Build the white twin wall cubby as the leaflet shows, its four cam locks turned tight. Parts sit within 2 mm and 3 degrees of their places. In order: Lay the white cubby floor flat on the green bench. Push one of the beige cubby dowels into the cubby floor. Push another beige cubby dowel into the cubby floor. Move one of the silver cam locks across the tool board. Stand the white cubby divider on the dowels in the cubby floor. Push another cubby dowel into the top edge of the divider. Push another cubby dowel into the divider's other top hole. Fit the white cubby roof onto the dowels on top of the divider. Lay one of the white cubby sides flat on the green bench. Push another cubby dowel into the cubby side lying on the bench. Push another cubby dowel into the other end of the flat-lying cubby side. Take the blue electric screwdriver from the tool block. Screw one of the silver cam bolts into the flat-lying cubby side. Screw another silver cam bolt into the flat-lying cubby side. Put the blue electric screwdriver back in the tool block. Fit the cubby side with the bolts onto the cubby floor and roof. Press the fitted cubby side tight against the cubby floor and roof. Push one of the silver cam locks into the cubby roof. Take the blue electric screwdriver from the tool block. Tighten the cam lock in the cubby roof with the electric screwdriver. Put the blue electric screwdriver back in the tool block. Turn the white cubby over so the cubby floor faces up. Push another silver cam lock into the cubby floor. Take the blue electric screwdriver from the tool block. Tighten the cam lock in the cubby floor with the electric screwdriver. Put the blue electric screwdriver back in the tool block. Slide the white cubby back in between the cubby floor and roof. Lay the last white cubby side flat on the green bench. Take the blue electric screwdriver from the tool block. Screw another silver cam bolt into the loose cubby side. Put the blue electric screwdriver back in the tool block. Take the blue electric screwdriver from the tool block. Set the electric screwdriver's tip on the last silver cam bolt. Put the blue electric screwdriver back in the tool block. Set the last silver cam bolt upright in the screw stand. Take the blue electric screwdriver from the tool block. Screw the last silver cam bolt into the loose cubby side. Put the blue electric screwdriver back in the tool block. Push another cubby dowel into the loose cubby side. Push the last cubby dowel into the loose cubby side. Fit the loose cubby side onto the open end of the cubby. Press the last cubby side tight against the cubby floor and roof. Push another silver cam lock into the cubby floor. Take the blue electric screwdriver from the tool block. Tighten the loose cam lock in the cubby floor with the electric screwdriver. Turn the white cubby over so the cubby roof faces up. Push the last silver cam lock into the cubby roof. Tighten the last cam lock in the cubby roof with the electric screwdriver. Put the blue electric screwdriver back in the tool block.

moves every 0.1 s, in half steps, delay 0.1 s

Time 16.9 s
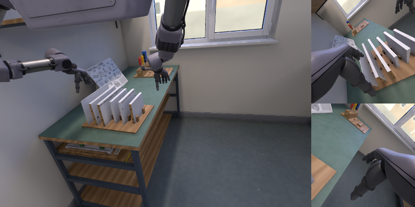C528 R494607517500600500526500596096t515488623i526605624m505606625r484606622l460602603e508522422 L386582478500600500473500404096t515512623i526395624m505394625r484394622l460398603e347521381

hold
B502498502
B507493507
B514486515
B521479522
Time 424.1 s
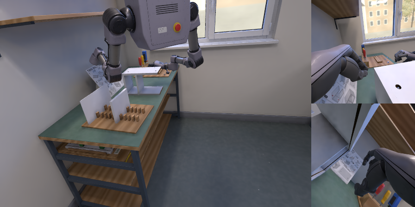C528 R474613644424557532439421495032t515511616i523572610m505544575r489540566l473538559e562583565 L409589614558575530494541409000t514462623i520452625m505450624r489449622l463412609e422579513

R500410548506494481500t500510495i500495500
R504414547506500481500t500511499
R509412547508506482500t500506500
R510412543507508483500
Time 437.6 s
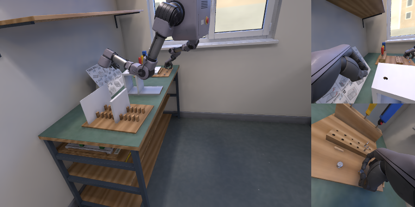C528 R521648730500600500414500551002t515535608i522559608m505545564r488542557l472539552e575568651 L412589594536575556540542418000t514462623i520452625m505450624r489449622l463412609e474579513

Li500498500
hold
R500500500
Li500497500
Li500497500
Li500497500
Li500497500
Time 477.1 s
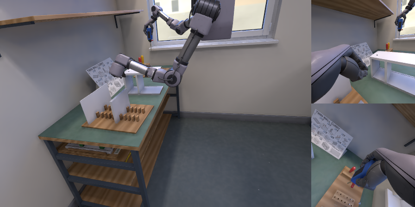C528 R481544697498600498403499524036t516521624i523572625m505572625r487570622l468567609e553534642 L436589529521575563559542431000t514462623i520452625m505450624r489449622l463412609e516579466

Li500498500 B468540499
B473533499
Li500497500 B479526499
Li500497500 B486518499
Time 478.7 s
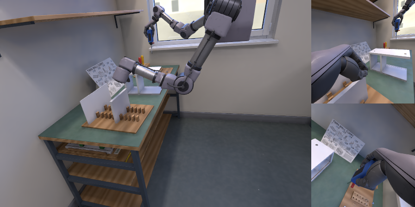C528 R478545662498600498403499524036t515521624i523572625m505572625r487571622l468567609e554540614 L444589510521575563559542431000t514462623i520452625m505450624r489449622l463412609e525579446

R435504421 Li500498500
R434504419
R438506420 Li500497500
R437506422503500499500 Li500497500
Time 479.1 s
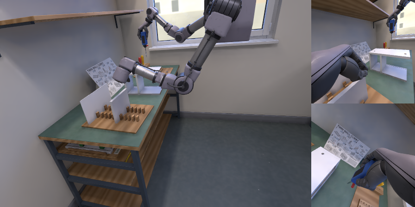C528 R464547644499600498403500525036t515521624i523572625m505572625r487571622l468567609e542544602 L444589510521575563559542431000t514462623i520452625m505450624r489449622l463412609e525579446

R437504422 Li500497500
R434504419 Li500497500
R434506419 Li500498500
R437506422 Li500498500
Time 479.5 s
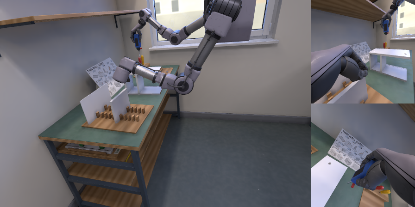C528 R451549627500600499403500525036t515521624i523572625m505572625r487571622l468567609e531545587 L444589510521575563559542431000t514462623i520452625m505450624r489449622l463412609e525579446

R436504419
R437504422502502501500 Li500497500
R438504420 Li500497500
R439508423 Li500497500
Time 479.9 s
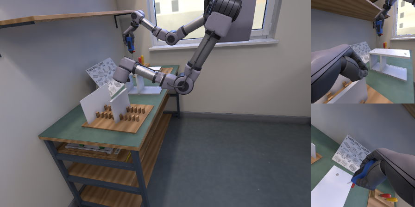C528 R437550610500600500404500526036t515521624i523572625m505572625r487571622l468567609e523541573 L444589510521575563559542431000t514462623i520452625m505450624r489449622l463412609e525579446

R441510428501500498500 Li500497500
R460518451 Li500498500
R481524477 Li500498500
R496524494
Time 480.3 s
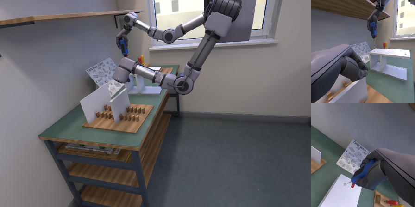C528 R429554599501600500404500526036t515521624i523572625m505572625r487571622l468567609e519538564 L444589510521575563559542431000t514462623i520452625m505450624r489449622l463412609e525579446

R499514497 Li500497500
Li500497500
Li500497500
Li500497500
Li500498500
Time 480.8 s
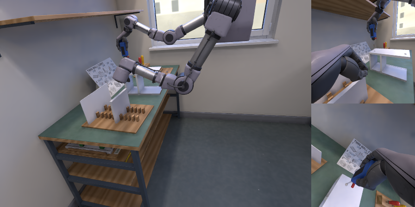C528 R429556598500600500404500526036t515521624i523572625m505572625r487571622l468567609e520539564 L444589510521575563559542431000t514462623i520452625m505450624r489449622l463412609e525579446

Li500498500
hold
Li500497500
Li500497500
Li500497500
Li500497500
R499498502 Li500498500
R498506504 Li500498500
R498514504
R500518504 Li500497500
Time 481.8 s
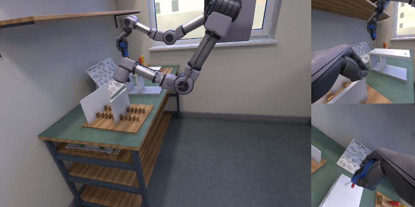C528 R428558599500600500404500526036t515521624i523572625m505572625r487571622l468567609e520540564 L444589510521575563559542431000t514462623i520452625m505450624r489449622l463412609e525579446

R500516504 Li500497500
R498512504 Li500497500
R497508501 Li500497500
R500504500 Li500498500
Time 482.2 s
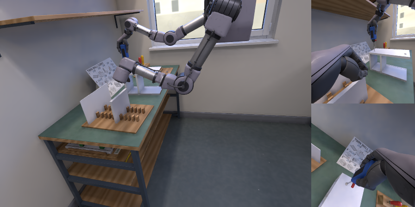C528 R428561600500600500404500526036t515521624i523572625m505572625r487571622l468567609e521541565 L444589510521575563559542431000t514462623i520452625m505450624r489449622l463412609e525579446

R500504500 Li500498500
R500504500
R500508500 Li500497500
R503510499 Li500497500
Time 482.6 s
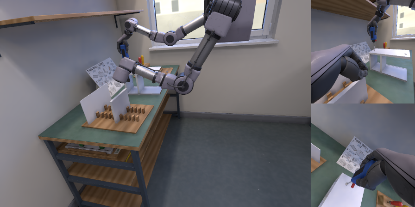C528 R428561600500600500404500526035t515521624i523572625m505572625r487571622l468567609e521541565 L444589510521575563559542431000t514462623i520452625m505450624r489449622l463412609e525579446

R504514500 Li500497500
R505518498 Li500497500
R505520498 Li500498500
Li500498500
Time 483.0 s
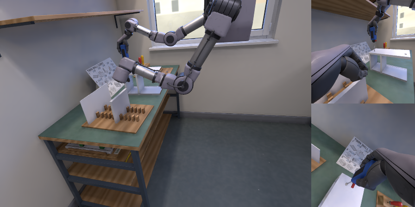C528 R428562600499600500404499526035t515521624i523572625m505572625r487571622l468567609e521542564 L444589510521575563559542431000t514462623i520452625m505450624r489449622l463412609e525579446

hold
Li500497500
R505520498 Li500497500
Li500497500
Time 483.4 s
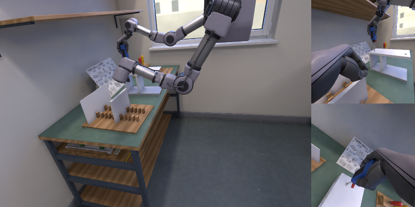C528 R428562600500600500404500526035t515521624i523572625m505572625r487571622l468567609e521542564 L444589510521575563559542431000t514462623i520452625m505450624r489449622l463412609e525579446

Li500497500
Li500498500
Li500498500
Rt506539485i498479494r500493498
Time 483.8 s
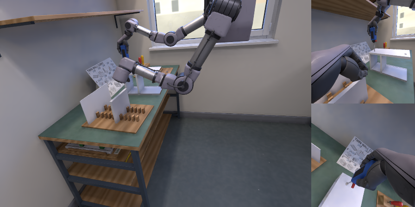C528 R428562600500600500403500526035t514521624i523572625m505572625r487571622l468567609e521542564 L444589510521575563559542431000t514462623i520452625m505450624r489449622l463412609e525579446

Li500497500
Li500497500
Li500497500
Li500497500
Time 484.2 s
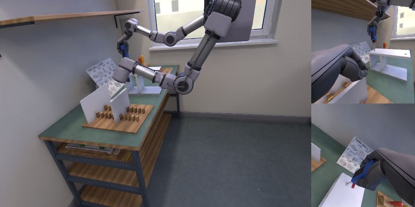C528 R428562600500600500403500526036t514521624i523571625m505572625r487572622l468567609e521542564 L444589510521575563559542431000t514462623i520452625m505450624r489449622l463412609e525579446

Li500498500
Li500498500
hold
Li500497500
Li500497500
Li500497500
Li500497500
Li500498500
Li500498500
Rt508540485r500493499
R502508501
R500500500 Li500497500
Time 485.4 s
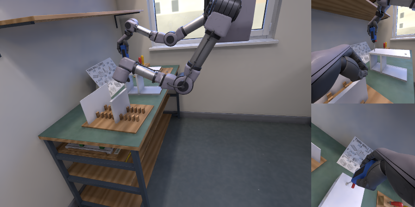C528 R428562600500600500403500526036t514521624i523572625m505572625r487572622l468567609e521542564 L444589510521575563559542431000t514462623i520452625m505450624r489449622l463412609e525579446

R500488500 Li500497500
R497476501 Li500497500
R497466501 Li500497500
R497468501t503539484i498477493r500494498 Li500498500
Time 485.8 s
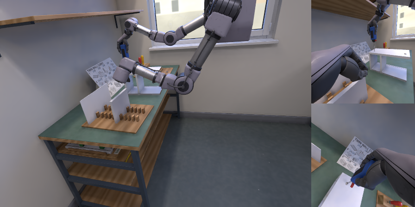C528 R428559600501600500403501526035t518522624i523572625m505571625r487570622l468567609e520540565 L444589510521575563559542431000t514462623i520452625m505450624r489449622l463412609e525579446

R500478500 Li500498500
R500486500
R500492500t502539485r500495499 Li500497500
Li500497500
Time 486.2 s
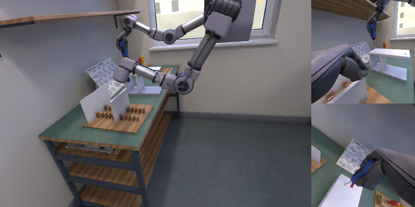C528 R428555600500600500404500526035t518522624i523572625m505571625r487569621l468567609e519538565 L444589510521575563559542431000t514462623i520452625m505450624r489449622l463412609e525579446

Li500497500
Li500497500
Rt501539485 Li500498500
Li500498500
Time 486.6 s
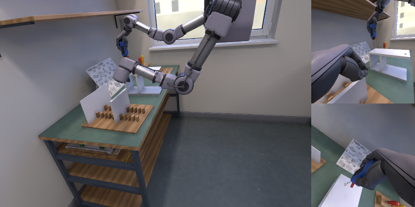C528 R428555600500600500404500526035t518522624i523572625m505571625r487570622l468567609e519538565 L444589510521575563559542431000t514462623i520452625m505450624r489449622l463412609e525579446

hold
Li500497500
Li500497500
Li500497500
R504496506502500501500 Li500497500
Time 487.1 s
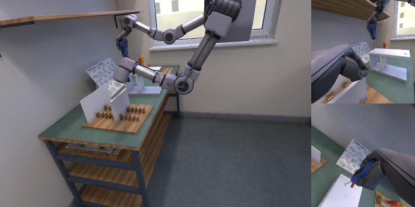C528 R428555600500600500404500526035t516522624i523572625m505572625r487570622l468567609e519538565 L444589510521575563559542431000t514462623i520452625m505450624r489449622l463412609e525579446

R527486529507502505500 Li500498500
R551476554514504508500 Li500498500
R564474565518504509500
R567474569517504511500
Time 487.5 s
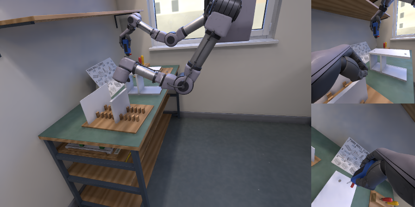C528 R437551610495599509404492528035t516522624i523572625m505572625r487570622l468567609e524546569 L444589510521575563559542431000t514462623i520452625m505450624r489449622l463412609e525579446

R564474565515504511500 Li500497500
R565472568516504509500t501539485r500493498 Li500497500
R566474566518504509500 Li500497500
R566474566518506509500 Li500497500
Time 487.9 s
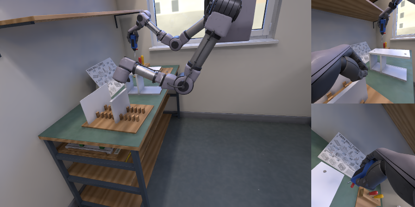C528 R451546624487597521406481529035t515521624i523572625m505572625r487571622l468567609e534555578 L444589510521575563559542431000t514462623i520452625m505450624r489449622l463412609e525579446

R564474565516506509500 Li500498500
R563474567516504509500 Li500498500
R565474568517504511500
R565474568517504511500 Li500497500
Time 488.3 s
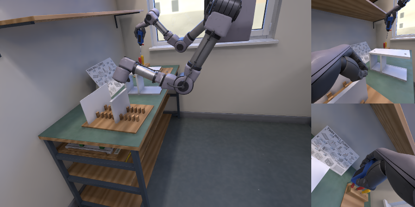C528 R465540639481592533409470530035t515521624i523572625m505572625r487571622l468567609e546560591 L444589510521575563559542431000t514462623i520452625m505450624r489449622l463412609e525579446

R564474565518504509500 Li500497500
R560474564516504509500 Li500497500
R538484539508502506500 Li500497500
Li500498500
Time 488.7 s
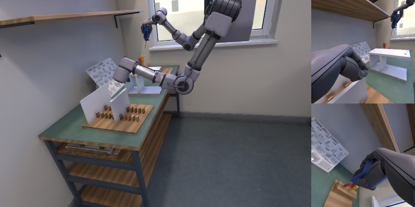C528 R476536652476587543412462528035t515521624i523572625m505572625r487571622l468567609e562560604 L444589510521575563559542431000t514462623i520452625m505450624r489449622l463412609e525579446

Li500498500
hold
Li500497500
Li500497500
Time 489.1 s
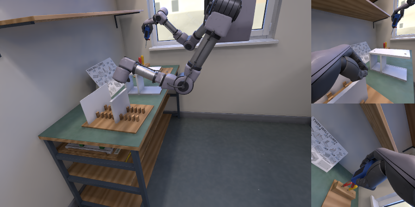C528 R476536652476587543412462528035t515521624i523572625m505572625r487571622l468567609e562560604 L444589510521575563559542431000t514462623i520452625m505450624r489449622l463412609e525579446

R501498503 Li500497500
R501498503502502501500 Li500497500
Li500498500
Li500498500
hold
